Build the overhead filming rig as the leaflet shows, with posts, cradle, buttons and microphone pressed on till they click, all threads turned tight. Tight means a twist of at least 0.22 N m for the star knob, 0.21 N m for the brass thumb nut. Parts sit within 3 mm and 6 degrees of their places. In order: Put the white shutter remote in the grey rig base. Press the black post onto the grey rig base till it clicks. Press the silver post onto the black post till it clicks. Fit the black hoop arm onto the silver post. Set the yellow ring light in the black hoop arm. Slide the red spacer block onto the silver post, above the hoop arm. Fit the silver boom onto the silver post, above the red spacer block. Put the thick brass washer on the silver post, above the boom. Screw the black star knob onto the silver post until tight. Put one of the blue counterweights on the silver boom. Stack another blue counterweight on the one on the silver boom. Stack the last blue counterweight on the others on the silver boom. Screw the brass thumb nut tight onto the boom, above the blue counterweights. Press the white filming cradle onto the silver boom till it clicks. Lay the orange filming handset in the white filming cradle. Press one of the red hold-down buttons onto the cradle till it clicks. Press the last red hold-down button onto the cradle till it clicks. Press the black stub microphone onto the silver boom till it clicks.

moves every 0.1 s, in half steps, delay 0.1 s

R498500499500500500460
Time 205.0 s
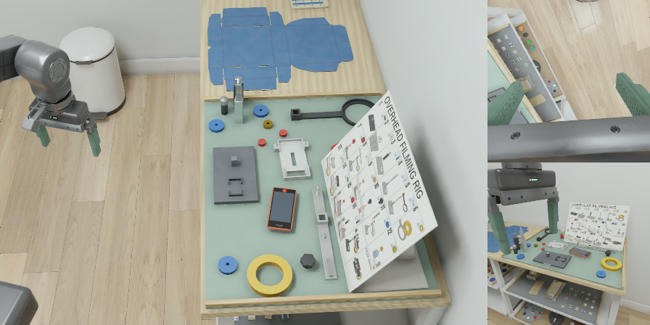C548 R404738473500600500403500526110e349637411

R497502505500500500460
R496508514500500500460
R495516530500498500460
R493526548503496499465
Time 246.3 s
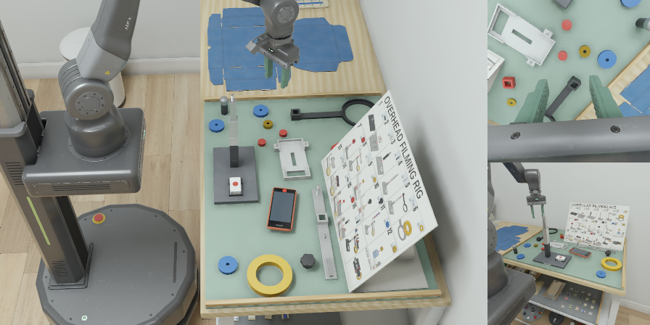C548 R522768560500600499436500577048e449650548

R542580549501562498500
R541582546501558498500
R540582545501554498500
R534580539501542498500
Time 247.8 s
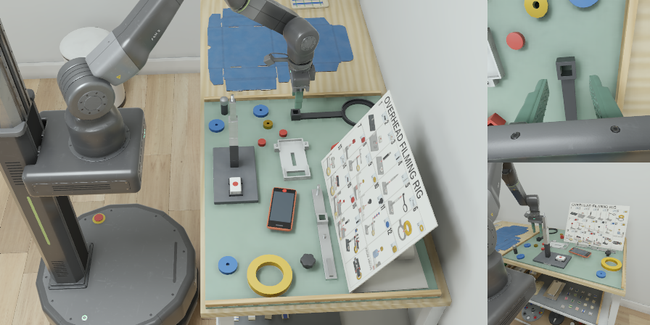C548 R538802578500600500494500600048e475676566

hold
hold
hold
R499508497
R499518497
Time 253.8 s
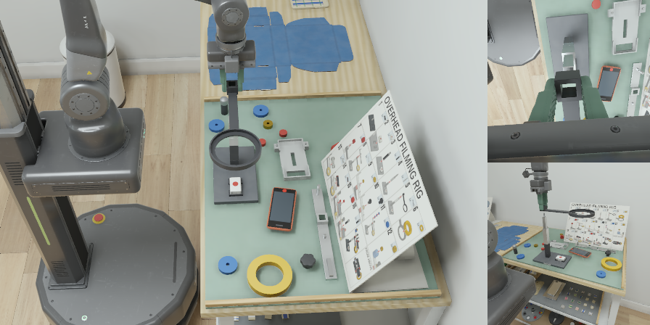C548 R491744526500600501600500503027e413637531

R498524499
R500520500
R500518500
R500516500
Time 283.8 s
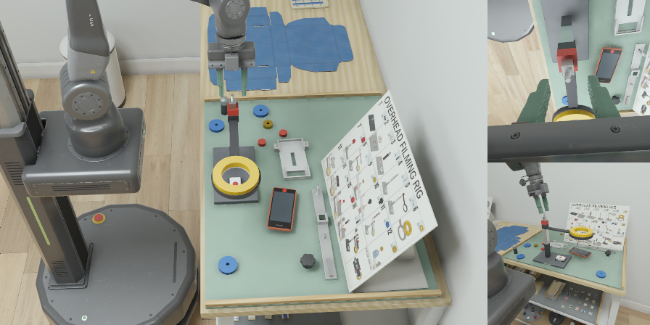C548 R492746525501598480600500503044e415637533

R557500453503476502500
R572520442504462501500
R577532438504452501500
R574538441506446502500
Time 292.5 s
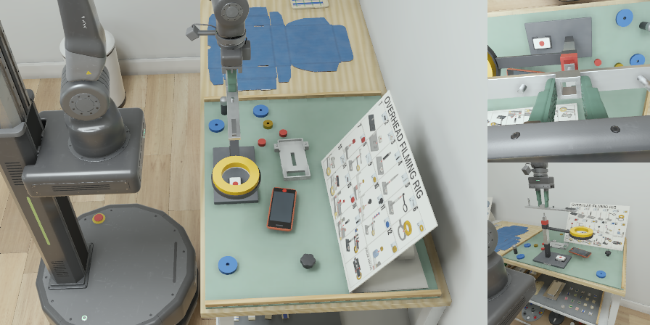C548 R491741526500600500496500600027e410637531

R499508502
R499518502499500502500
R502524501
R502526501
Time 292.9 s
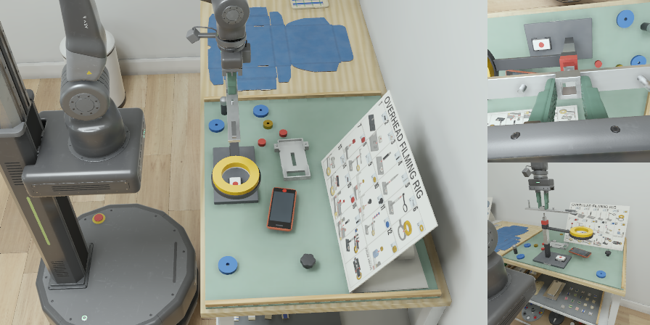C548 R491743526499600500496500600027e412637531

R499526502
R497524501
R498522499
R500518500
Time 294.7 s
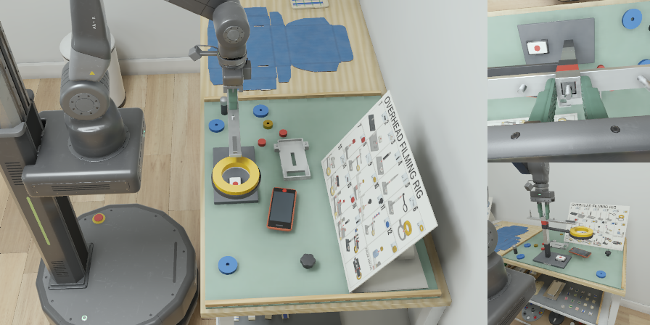C548 R491755526499600500496500600027e420638532

R498502499499500502517
hold
hold
R498500499500500500500
R499498502
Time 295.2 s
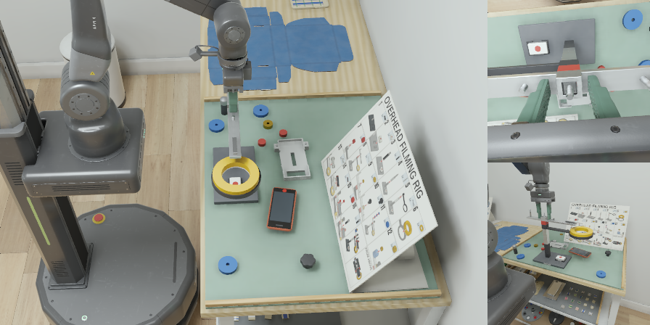C548 R491756526499600500496500600044e421638532

R499488502
R499474502
R498458499
R500450500500500500504
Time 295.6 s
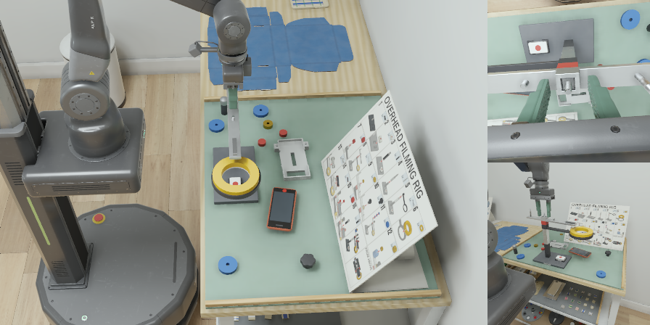C548 R491752526499600500496500600044e419638532

R506450506
R517462514
R541498529
R563534543
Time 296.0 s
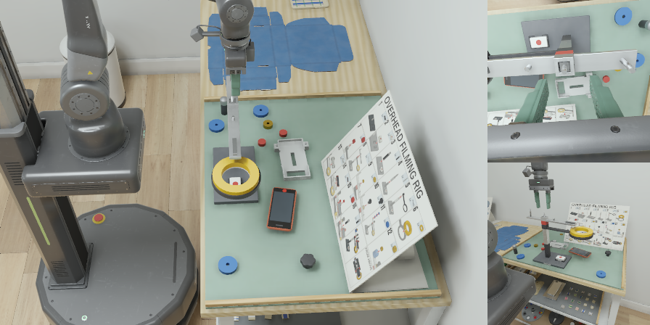C548 R494743528499600500496500600048e414637532

R571554549
R570558550
R569558548
R571556544
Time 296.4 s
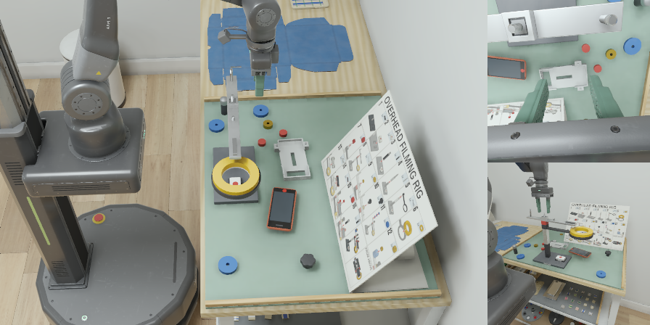C548 R510754539498600500496500600048e433641537

R572556540
R574558536
R577560529
R577558524501500496500
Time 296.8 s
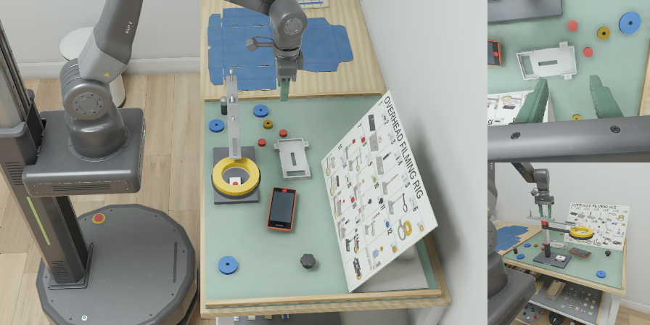C548 R526767548498600500496500600048e452651544

R578558520
R578558515
R580558509
R580556505
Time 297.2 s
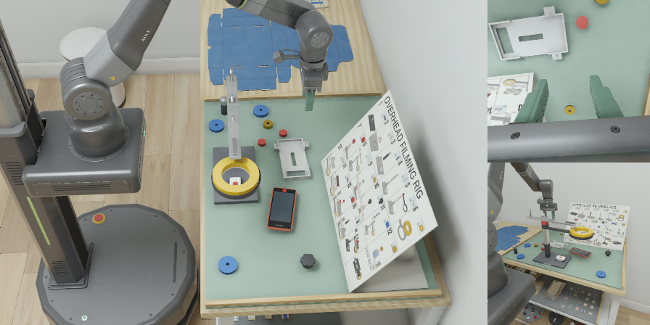C548 R544781552499600500496500600048e469664549

R582556499
R584556495
R584556493
R579554492
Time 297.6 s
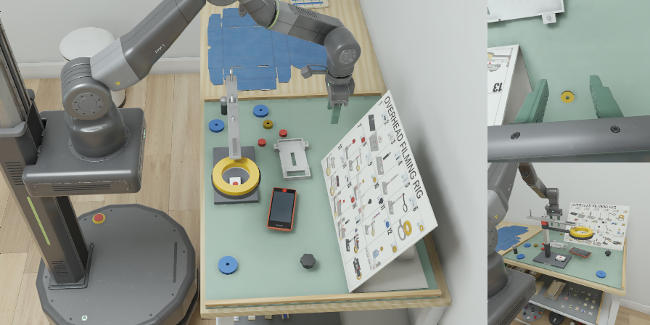C548 R563794552499600500496500600048e485681550

R575550492
R568546492
R549532494
R528518497
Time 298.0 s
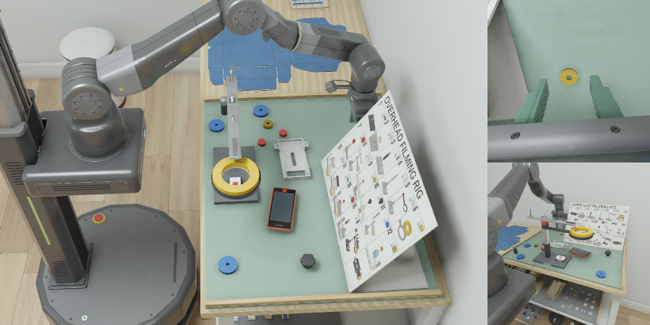C548 R579805550499600500496500600048e497700550

R511506498
hold
hold
hold
hold
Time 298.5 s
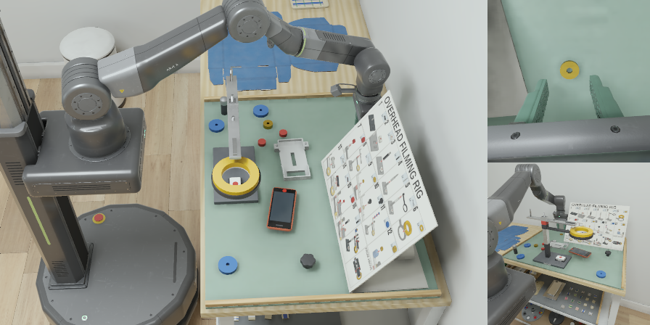C548 R582807550500600500496500600048e499706550

hold
R498496499
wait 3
R497510501
R497522501
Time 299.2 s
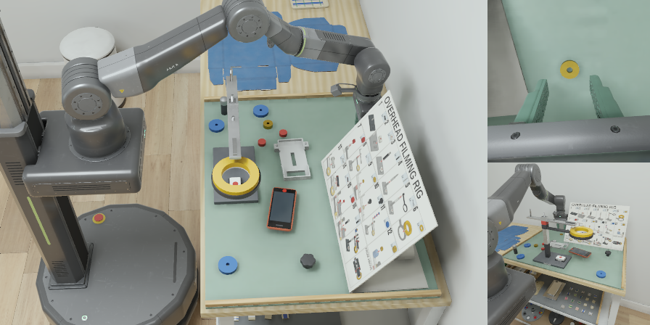C548 R582806550500600500496500600048e499706550

R497536501500502500500
R497544501
R497540501501500498500
R498526499
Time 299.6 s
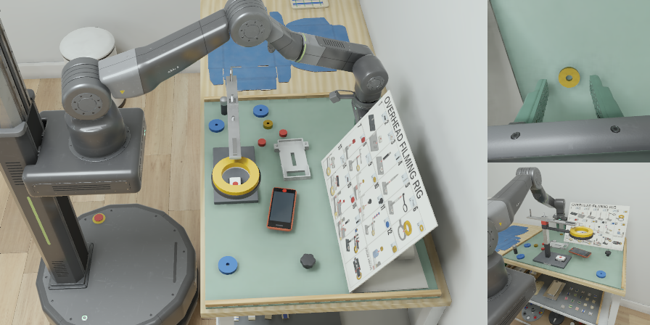C548 R582814550500600500497500600048e500710550

R498512499
hold
hold
hold
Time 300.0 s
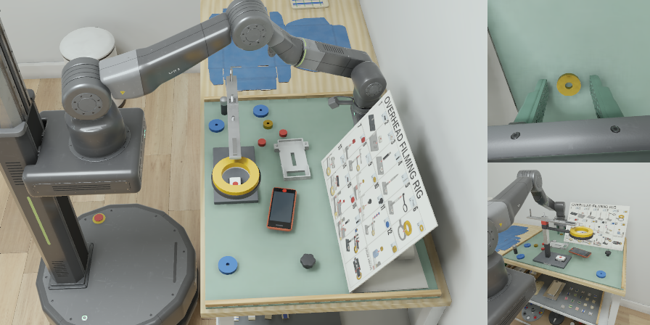C548 R582818550501600500497500600048e501712550

R498498499500500500460
R498498499500500500460
R498498499500500500460
hold
R498498499500500500460
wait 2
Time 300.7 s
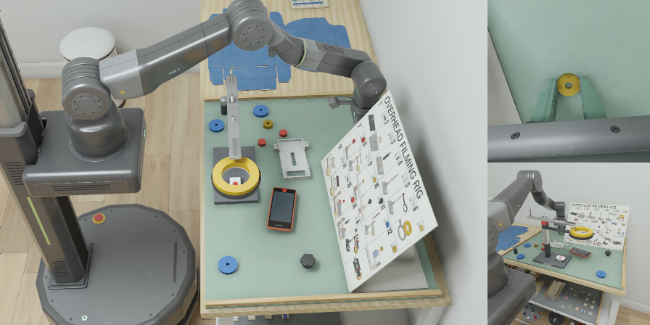C548 R582818550500600500497500600025e501712550

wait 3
R497486501
R494470501
R480450501
R460438503
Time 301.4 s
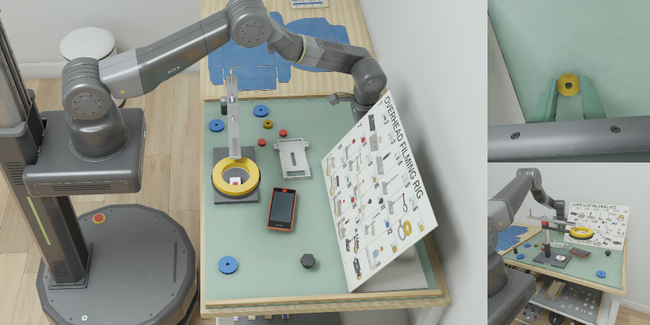C548 R581814550500600500497500600025e500710550

R440432504
R424434507
R418436509
R416438507
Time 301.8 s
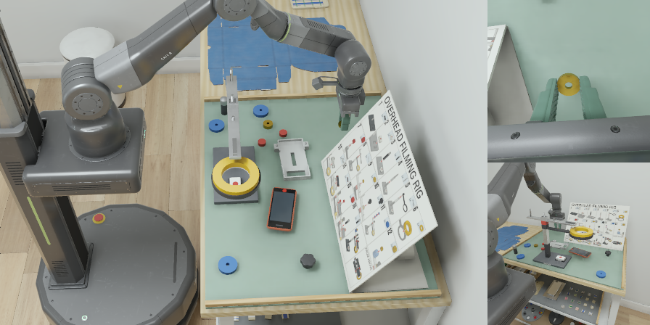C548 R567799552501600500497500600025e492691550

R416438505
R415438502
R416438497
R416436493
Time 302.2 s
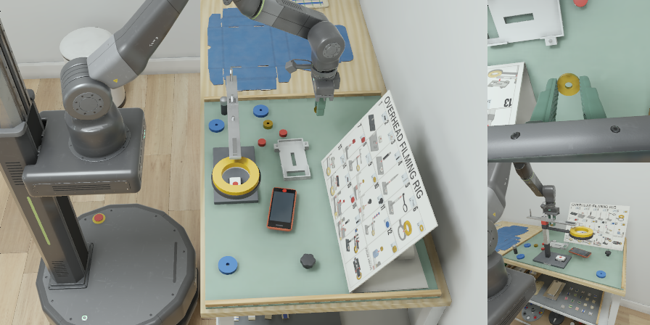C548 R549786553501600500497500600025e477672550

R417436489
R419436485
R420436479
R422436473
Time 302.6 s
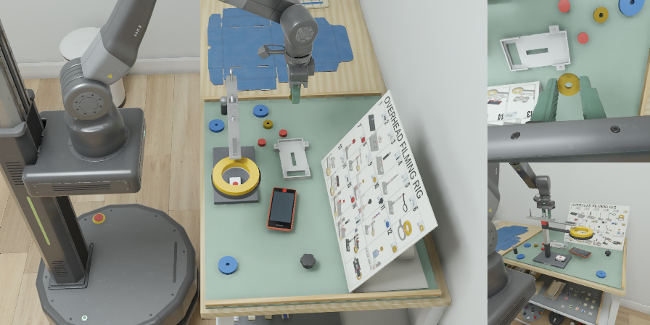C548 R531772550501600500497500600025e461657547

R423436469
R424438462
R428438457
R430438454
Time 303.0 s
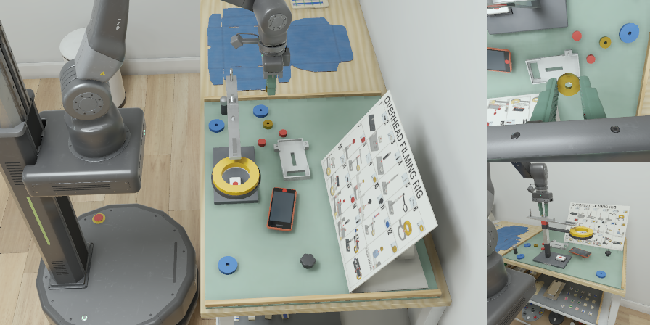C548 R514758543501600500497500600025e442645541

R429440451
R430442450
R434450452
R439462458
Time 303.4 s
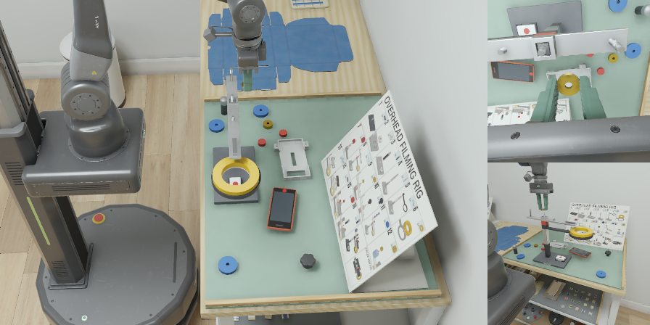C548 R499746532501600501497499600025e422639534

R456482472
R475500484
R491506492
hold
